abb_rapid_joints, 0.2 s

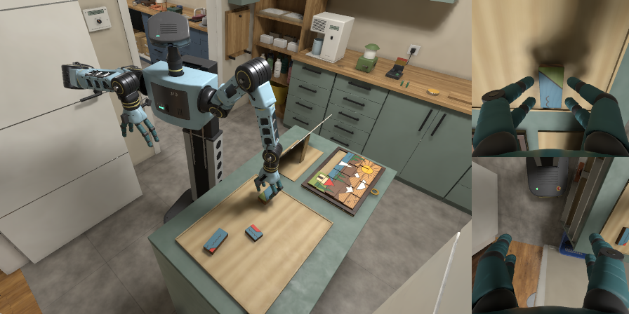R joints 111 13 -82 101 113 -98 1, 347 29 1170, 0 0 -100, 0 100 0, 112, tips 19 -66 131, 19 66 131, -19 66 131, -19 -66 131. L joints -20 147 -67 129 26 14 161, 157 514 924, -1 1 -100, -24 -97 -1, 48, tips 19 32 131, 19 -32 131, -19 -32 131, -19 32 131. Torso joints 747. Base. Camera 902 726 1787, -67 -33 -66, -46 89 2
T_ROB_R: MoveAbsJ [111.2,13.4,-82.2,101.2,113.0,-98.0,0.8], vmax, fine, tool0;
T_ROB_R: g_MoveTo 111.7;
T_ROB_R: Set_thumb [18.6,-65.8,131.2];
T_ROB_R: Set_index [18.6,65.7,131.2];
T_ROB_R: Set_middle [-18.6,65.7,131.2];
T_ROB_R: Set_ring [-18.6,-65.7,131.2];
T_ROB_L: MoveAbsJ [-20.3,146.8,-66.5,128.9,25.8,14.2,160.6], vmax, fine, tool0;
T_ROB_L: g_MoveTo 47.9;
T_ROB_L: Set_thumb [18.7,32.2,130.6];
T_ROB_L: Set_index [18.6,-31.9,130.8];
T_ROB_L: Set_middle [-18.6,-32.0,131.1];
T_ROB_L: Set_ring [-18.6,32.0,130.6];
Set_torso [747.2];
Set_base [0.0,0.0,0.0];

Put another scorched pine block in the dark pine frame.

T_ROB_R: MoveAbsJ [111.2,13.5,-82.2,101.3,112.9,-97.9,0.8], vmax, fine, tool0;
T_ROB_L: MoveAbsJ [-19.7,146.6,-66.8,128.9,25.2,14.6,160.8], vmax, fine, tool0;
T_ROB_L: Set_thumb [18.7,32.4,130.6];
T_ROB_L: Set_index [18.6,-32.2,130.9];
T_ROB_L: Set_middle [-18.6,-32.3,131.1];
T_ROB_L: Set_ring [-18.6,32.2,130.6];
Set_base [-0.1,0.1,0.0];
